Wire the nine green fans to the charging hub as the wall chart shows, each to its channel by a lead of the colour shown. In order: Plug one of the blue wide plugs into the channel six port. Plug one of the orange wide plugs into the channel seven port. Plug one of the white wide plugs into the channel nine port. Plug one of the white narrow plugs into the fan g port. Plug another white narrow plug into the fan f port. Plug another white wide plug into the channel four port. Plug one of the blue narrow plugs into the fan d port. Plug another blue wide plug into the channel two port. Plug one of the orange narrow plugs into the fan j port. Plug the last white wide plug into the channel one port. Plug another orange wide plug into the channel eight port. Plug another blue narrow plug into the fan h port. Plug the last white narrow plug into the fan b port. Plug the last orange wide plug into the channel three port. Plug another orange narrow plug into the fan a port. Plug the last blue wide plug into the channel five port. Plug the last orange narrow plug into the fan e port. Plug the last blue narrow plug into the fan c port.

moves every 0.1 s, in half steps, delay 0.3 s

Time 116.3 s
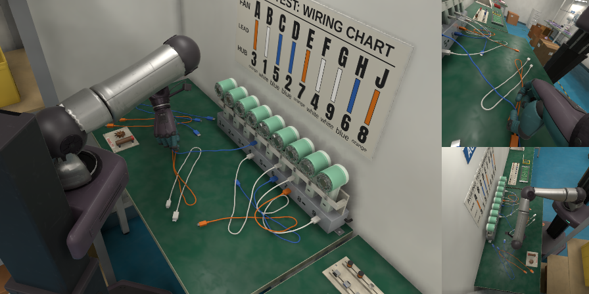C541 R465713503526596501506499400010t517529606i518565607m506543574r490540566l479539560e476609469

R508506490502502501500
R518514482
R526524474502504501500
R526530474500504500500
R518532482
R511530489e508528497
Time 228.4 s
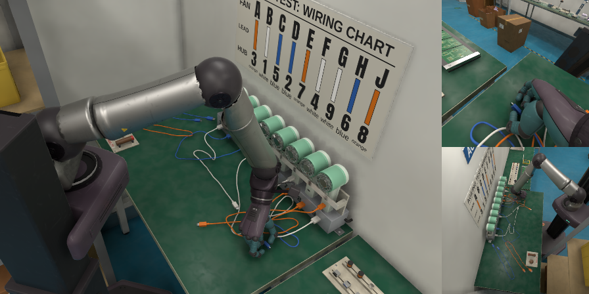C541 R535721404535592484434512426013t517527607i517567607m506544575r490540566l478539559e499593412

R500500506501520503500
hold
hold
hold
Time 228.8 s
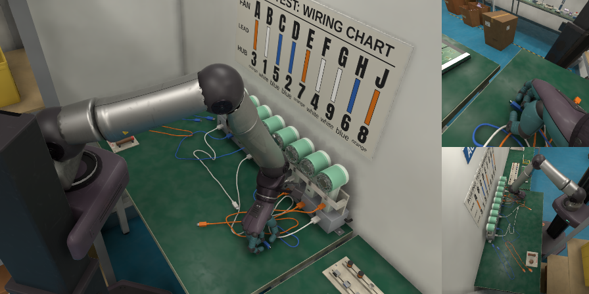C541 R535721406531593480424512437013t517527607i517567607m506544575r490540566l478539559e500596411

hold
Rt500504500i500495500
R498498499
hold
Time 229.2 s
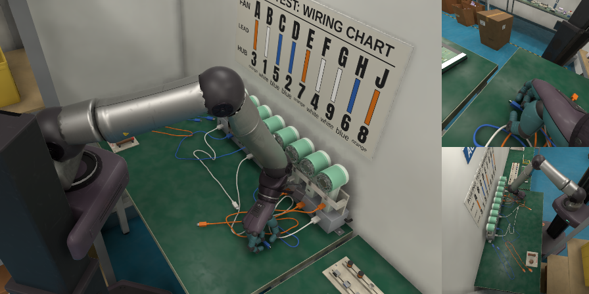C541 R535721406530593479421511439013t517527607i517567607m506544575r490540566l478539559e500597410

Rt500502500i500495500
Rt500502500i500495500
Rt500498500
Rt500497500i500495500
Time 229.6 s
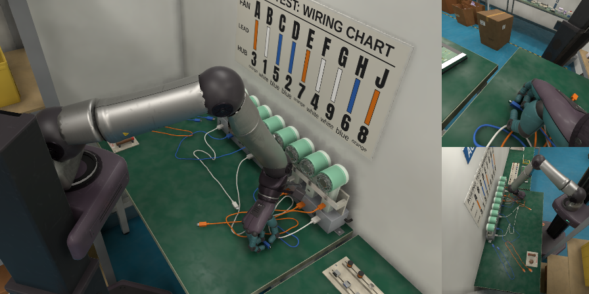C541 R535721406530593479421511439007t517531607i518562608m506544575r490540566l478539559e500597410

Ri500495500
Ri500495500
Ri501495500
Ri501495499
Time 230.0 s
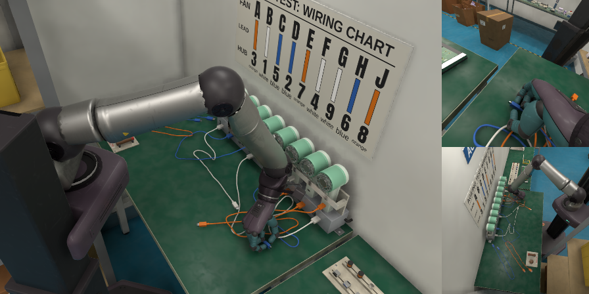C541 R535721406530593479421511439006t517530607i518557608m506544575r490540566l478539559e500597410

Ri501495499
Rt500502499i500498499
Rt501510496i501493495m500500498r500500499l500500499
Rt502517493i503488491m500500497r500500497l501500497
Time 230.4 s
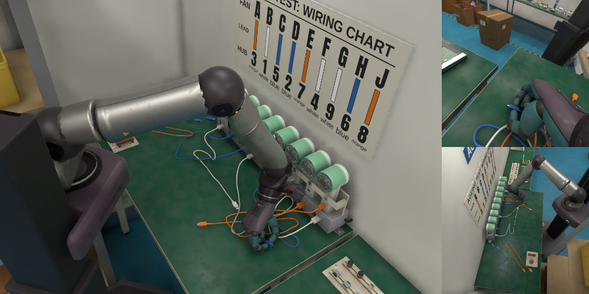C541 R535721406530593479421511439004t517529607i519551608m506543575r490540566l478539559e500597410

Rt502519491i503484488m500500497
Rt502518490i502483487m500500497r500500497l501501497
Rt502518489i504482485m500500497r500500497l501501497
Ri504481485m500500497
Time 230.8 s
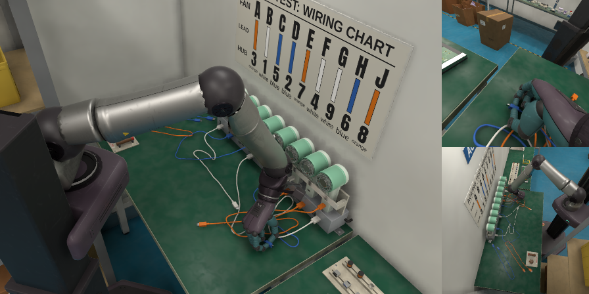C541 R535721406530593479421511439000t518533607i520551608m506544572r490540564l479539558e500597410

Rm500500497r500500497l500500498
hold
Rt503518488m500500497r500501497l500500498
R496500498
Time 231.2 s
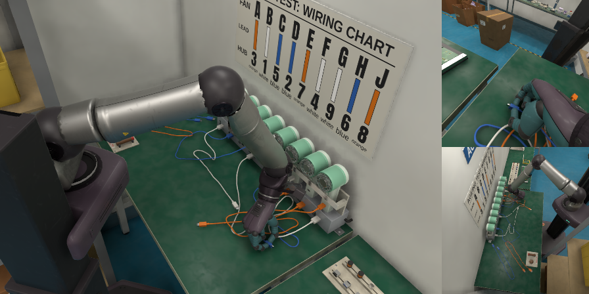C541 R535721406530593479421511439000t517533607i519551609m506544569r490540561l479540554e500597410

R489486495m500500497l500501498
R480474490500506500500m500500497r499501498
R470468488500520500500
R462474487499534502500
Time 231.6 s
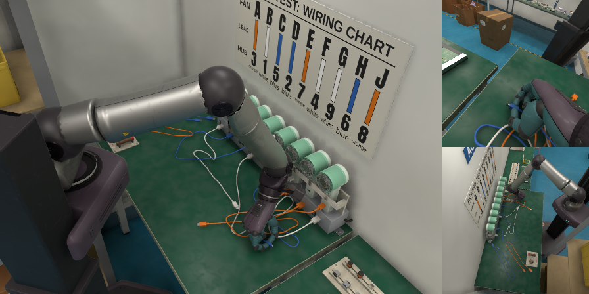C541 R535721406530593479421511439000t517534607i519552609m506544566r490541558l479540552e500597410

R460484488499546502500m500501499r500502499l500501499
R459494490499552502500
R459498490499554502500
R459500490498554504500
